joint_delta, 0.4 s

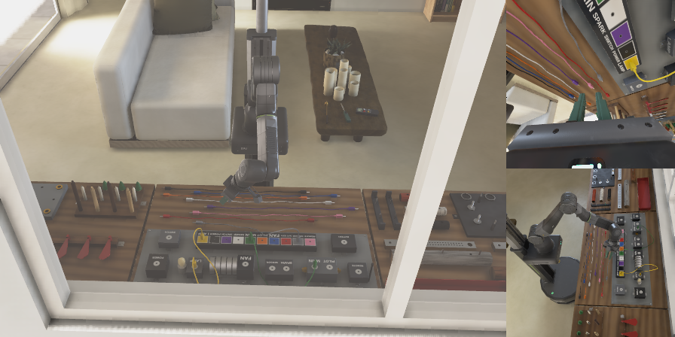R joints -3 56 73 -28 72 -43, 602 -124 156, -27 -46 -85, 87 -50 0, 19. Torso joints 524. Base. Camera 1991 12 1422, -78 -2 -63, -3 100 0

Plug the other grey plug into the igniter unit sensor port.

R506529594329402505500 B500500500
